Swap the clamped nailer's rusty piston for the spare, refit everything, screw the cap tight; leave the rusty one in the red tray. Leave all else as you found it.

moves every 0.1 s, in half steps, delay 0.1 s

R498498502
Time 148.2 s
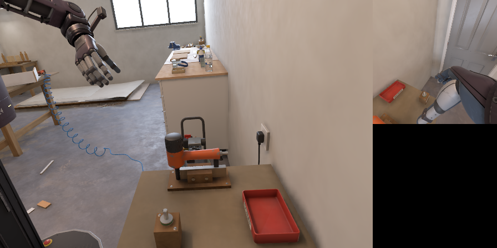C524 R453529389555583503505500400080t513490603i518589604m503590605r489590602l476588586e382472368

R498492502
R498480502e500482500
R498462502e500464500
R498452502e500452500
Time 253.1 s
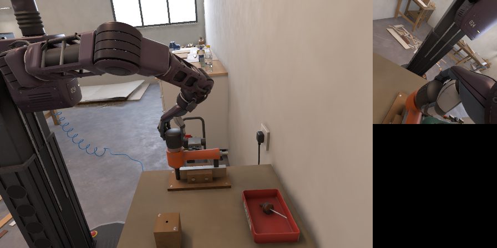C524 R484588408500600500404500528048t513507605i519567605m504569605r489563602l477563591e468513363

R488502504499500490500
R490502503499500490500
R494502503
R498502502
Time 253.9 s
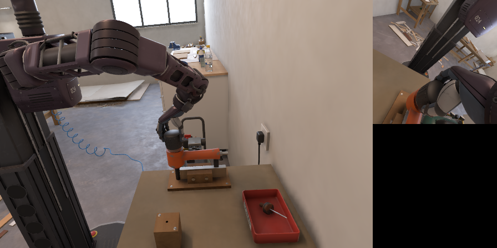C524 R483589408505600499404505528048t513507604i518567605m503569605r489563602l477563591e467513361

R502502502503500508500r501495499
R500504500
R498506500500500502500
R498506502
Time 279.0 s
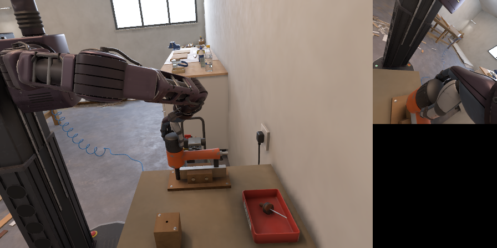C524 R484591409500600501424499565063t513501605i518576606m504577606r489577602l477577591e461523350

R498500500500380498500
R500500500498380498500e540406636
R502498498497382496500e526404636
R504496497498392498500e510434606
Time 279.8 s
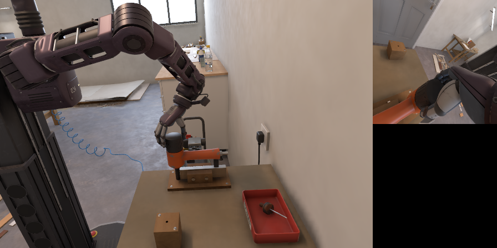C524 R485591409500600500413500450063t513501605i518576606m504577606r489577602l477577591e472505385

Rt500501500r500498500l500499500
Rt500505500i500496500m500496500r500495500l500495501
hold
Rt500505500i500496500m500495500r500495500l499497500
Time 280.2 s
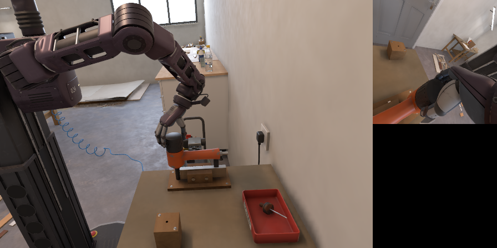C524 R485591409500600500413500450058t513504605i518575606m504575606r489574602l478572592e472505385

Rt500505500i500496500m500495500r500495500l499500499
Ri500496500m500495500r500495500l499501499
Rt500499500i500496500m500495500r500495500l499502498
Rt500510500i499496500m500497499r500498500l499500498
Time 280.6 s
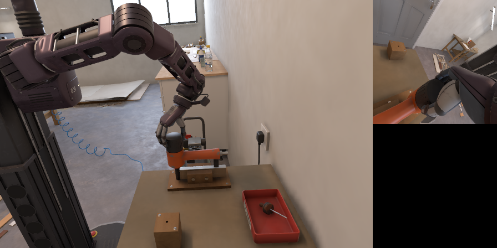C524 R485591409500600500413500450052t513506605i518571606m504571606r489568602l478568593e472505385

Rt502529495i499487499m500493498
Rt504546486i499478496m500488497
Rt505547483i499476495m500486497
R496498503500508500500t505546482i499473494m500483496r500497500l500497500
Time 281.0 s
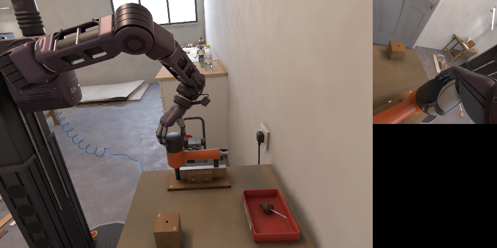C524 R485591409500600500413500450048t513510605i518570606m503571605r489567602l477568591e472505385

R494498503500524500500
R494498503500554500500m501482496r501494499
R494500503500588500500r501494499e493528432
R494500503500608500500e485542403
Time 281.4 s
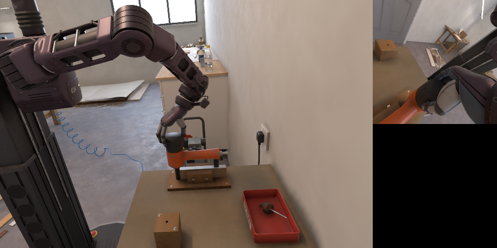C524 R485591409500600500404500473048t515510605i518570606m503571605r489565602l477565592e472506382

R494500501500616500500t501546481i499472493e475546390
R494500503500618500500e463540388
R495500505500616500500e453544389
R495500505502616500500e443538393
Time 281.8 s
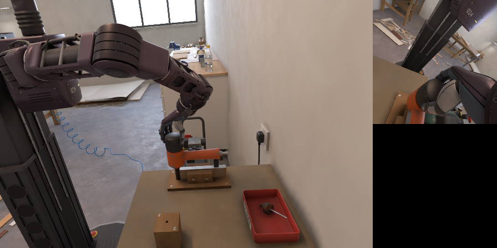C524 R484591409500600499414501550048t514509605i517570605m503570605r489564602l477565592e467514362

R497498504502616500500e436526401
R497498504500614500500
R499500504500612500500
R499500504500598500500e462480461
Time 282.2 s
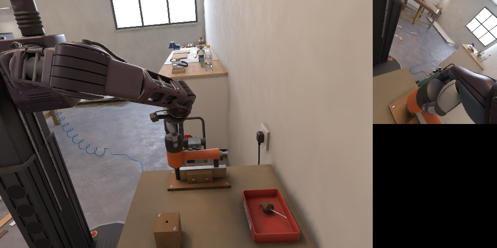C524 R484591409500600499475501597048t513509605i517570605m503570605r489564602l477565592e456519343

R499498504502580500500
R501500504502566500500
R499500504500558502500e494482497
R497500506500558502500e483520480
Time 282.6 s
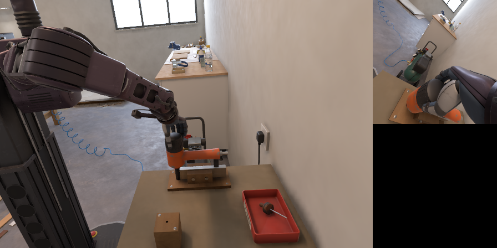C524 R484591409500600500528500596048t513509605i517570605m503570606r489564602l477565592e451513338

R499500504500568502500t503547482i500474494m501484496e474566469
R501500504500578500500
R502500502498590498500
R502500502498604498500
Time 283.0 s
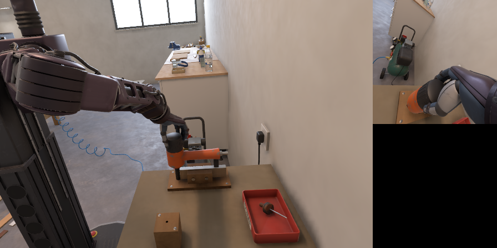C524 R484592410499600500569501572048t510509604i519569605m504571605r489565602l477565592e447521334

R502498502500606498500
R502498502500590498500
R502498502500576500500t507547482m500483496e543510549
R499500504500568502500e562448572
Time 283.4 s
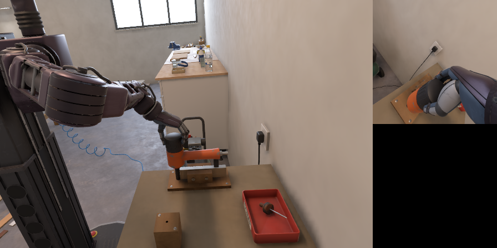C524 R484592410500600501599500516048t510509604i519569605m504571605r489565602l477565592e452529339

R499500504498574502500
R500500500496586501500e576364647
R500498498496586501500t509546482m500482496e554386646
R500496498496570499500e530428605
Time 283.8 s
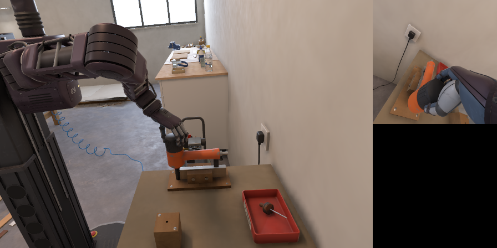C524 R485592410500600502593501464048t509510604i519569605m504571605r489566602l477565592e466513358

R500498498496552501500e515466567
R498498498498540500500t511546482r500494499e508476547
R498498498498530500500e503480540
R498498500498518500500t512547481
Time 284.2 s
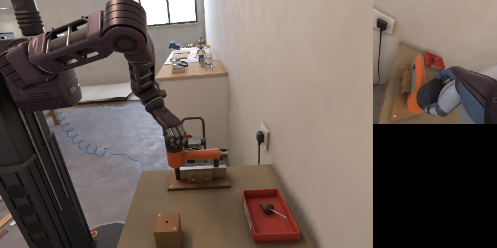C524 R485592410500600501576500435048t508510604i521569605m504572605r489565602l477565592e470503375

hold
Rt513547481i496474494
hold
R498498500
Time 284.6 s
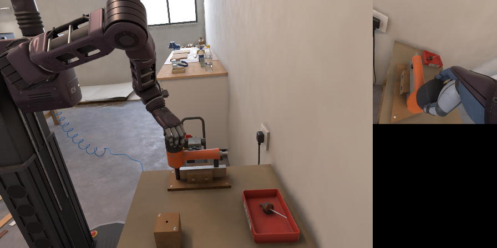C524 R485592410500600500573500432048t510510604i520569605m504571605r489564602l477565592e470502378

R498498500500510500500e501494508
R498498500500522500500e501486524
R498498500500520500500t513547481m499482496
hold
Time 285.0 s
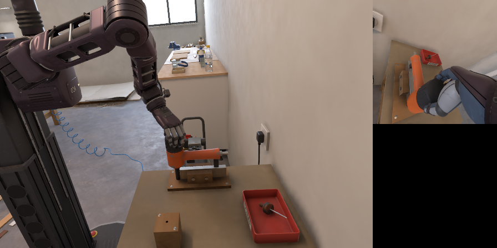C524 R485592410500600500569500427048t508510604i520569605m504571605r489565602l477565592e470500380

R496498499500506500500
Rt517547480
hold
R498498498498510500500e500492512
R498498498498520500500e499486524
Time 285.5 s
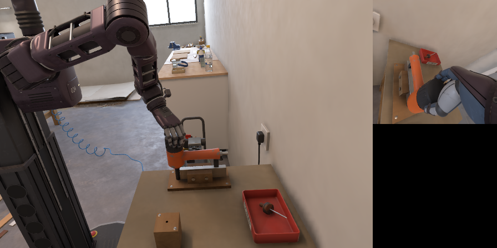C524 R485592410500600500568500426048t508510604i520569605m504571606r489565602l477565592e470500381

R498498500500524500500t518548480i496473493e500486528
R498498500500520500500
R498498498500512500500
hold
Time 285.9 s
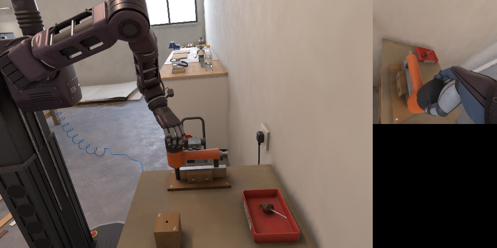C524 R485592410500600500561500421047t507510604i521568605m504571606r489566602l477565592e470498385

hold
Rt514531493i496483497m499489498r500497500
Rt503505500i499497500m500498500r500499500
Rt500498500i500502500m500502500r500502500l500502500
Rt501497500i500504500m500504500r500504500l500504500
Rt502492499i499508500m500508500r500508500l500509500
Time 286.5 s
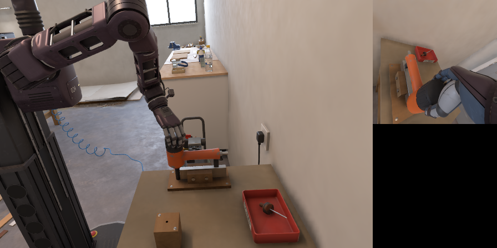C524 R485592410500600500560500420052t506507604i522570605m504572606r489566602l477566592e470498385

Rt505483499i498516500m500515500r500515500l500516497
Rt506487500i497511500m500509500
Rt505495500i497503499m500502499r501508500
Rt503503501l500502499
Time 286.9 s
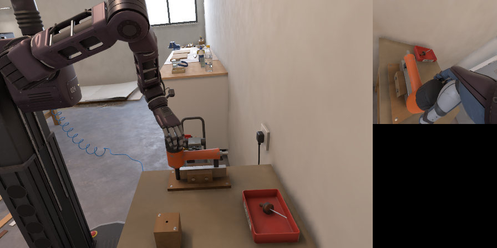C524 R485592409500600500559500419080t511492604i519584606m504585606r489581602l476582589e470498385

Rt501504501
hold
R498498502
R498488502t500501500
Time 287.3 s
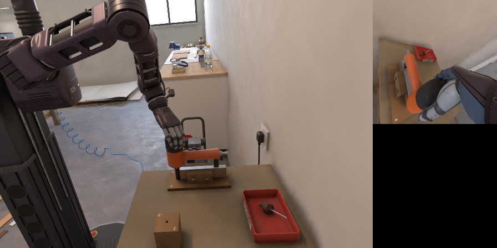C524 R485592410500600500558500419073t512496605i518581605m504582605r490582602l476583589e470498385

R498466502
R496442501500498498500
R496426501501490492500e469432492
R497418494500484484500e459416497
